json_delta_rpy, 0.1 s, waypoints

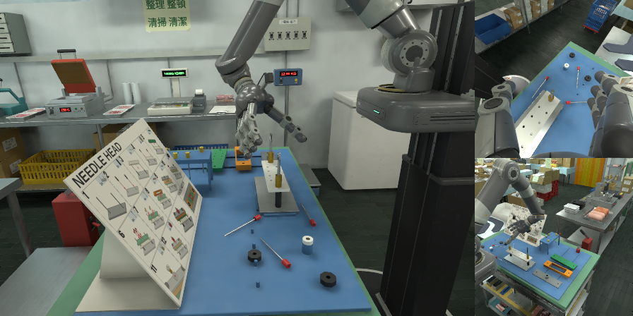R 444 137 217, -41 64 -65, 82 57 6, 149, tips 0 -88 177, 30 85 179, 0 85 179, -30 85 179. Base. Camera 541 902 458, 1 -94 -35, -100 0 -3

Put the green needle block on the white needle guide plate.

{"arm": {"position": {"x": 39.9, "y": -80.1, "z": 10.0}, "rotation": {"roll": -7.9, "pitch": -4.6, "yaw": -6.7}, "grip": 0.78, "thumb": {"thumb_x": 0.0, "thumb_y": 13.8, "thumb_z": -1.1}, "index": {"index_x": 0.0, "index_y": -18.9, "index_z": -0.6}, "middle": {"middle_x": 0.0, "middle_y": -19.1, "middle_z": -0.4}, "ring": {"ring_x": 0.0, "ring_y": -18.9, "ring_z": -0.6}}, "base": {"forward": 0.2, "left": 0.0, "turn_left": 0.0}}
